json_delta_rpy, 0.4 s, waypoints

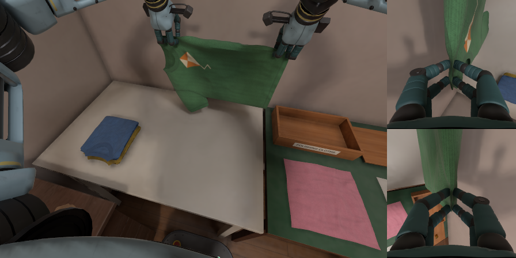R 667 -127 363, 52 -1 -85, 85 -1 52, 0, tips 19 -8 131, 19 8 132, -19 9 132, -19 -8 131. L 675 235 362, 52 -1 -85, -85 2 -52, 0, tips 18 9 128, 19 -8 128, -19 -9 129, -19 8 128. Base. Head 14 52. Camera 128 19 593, 60 15 -78, 25 -97 0

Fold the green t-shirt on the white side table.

{"right": {"position": {"x": 9.1, "y": -0.2, "z": 23.7}, "rotation": {"roll": -0.3, "pitch": -3.5, "yaw": 0.0}, "thumb": {"thumb_x": -0.1, "thumb_y": 28.1, "thumb_z": -17.6}, "index": {"index_x": 0.0, "index_y": -38.8, "index_z": -29.8}, "middle": {"middle_x": 0.0, "middle_y": -39.6, "middle_z": -30.0}, "ring": {"ring_x": 0.0, "ring_y": 38.9, "ring_z": -29.8}}, "left": {"position": {"x": 8.6, "y": 0.0, "z": 24.0}, "rotation": {"roll": 0.0, "pitch": -3.4, "yaw": 0.0}, "thumb": {"thumb_x": 0.0, "thumb_y": -19.4, "thumb_z": -10.9}, "index": {"index_x": 0.0, "index_y": 29.3, "index_z": -20.3}, "middle": {"middle_x": 0.0, "middle_y": 31.3, "middle_z": -21.4}, "ring": {"ring_x": 0.0, "ring_y": -29.2, "ring_z": -19.9}}, "base": {"forward": -0.1, "left": 0.0, "turn_left": 0.0}}
